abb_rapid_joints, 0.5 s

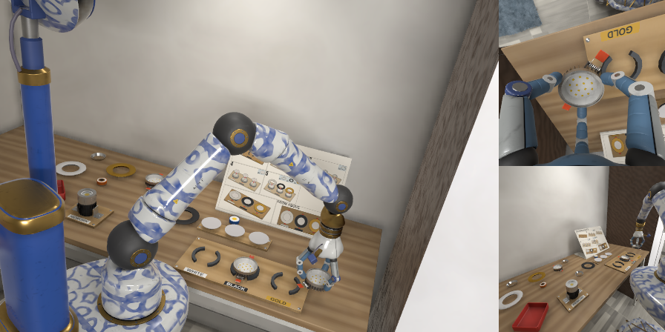R joints 17 36 -20 93 14 54 -111, 490 -256 85, 0 0 -100, 36 93 0, 66, tips 0 -41 146, 34 20 146, -36 21 146. Torso joints 488. Base. Camera -436 -691 899, 70 55 -45, 66 -74 13
MoveAbsJ [16.5,35.7,-19.9,92.8,14.2,53.8,-110.5], vmax, fine, tool0;
g_MoveTo 66.0;
Set_thumb [0.0,-41.2,146.1];
Set_index [34.2,20.0,146.0];
Set_middle [-36.5,21.3,146.2];
Set_torso [488.4];
Set_base [0.0,0.0,0.0];

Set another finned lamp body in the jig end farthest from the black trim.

MoveAbsJ [14.2,30.0,-14.2,102.3,9.5,49.1,-123.7], vmax, fine, tool0;
g_MoveTo 51.1;
Set_thumb [0.0,-26.9,142.6];
Set_index [16.3,10.3,140.6];
Set_middle [-17.1,9.2,140.7];
